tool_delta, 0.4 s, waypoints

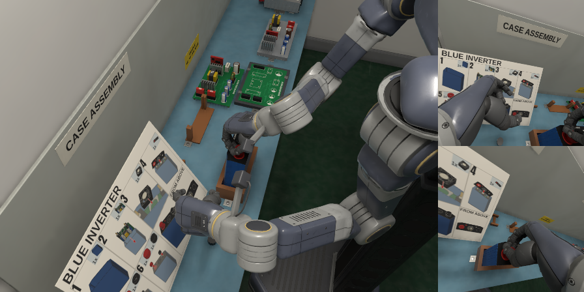R 60 749 575, -1 100 0, -75 0 66, 0, tips 28 48 117, 22 55 123, 6 59 124, -10 43 56, -22 42 50. L -34 699 415, 2 65 76, 100 -1 -3, 32, tips 15 -14 124, 15 -79 126, 6 -44 74, -10 -40 66, -22 -39 60. Base. Camera 950, 2 79 62, 100 -2 0

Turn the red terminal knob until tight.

R499498501500500501500t491513495i499490497m499486494r499500500l500500500 L501501500499500500499t500500500i500500500m500501499r500500500l500500500 B499500500
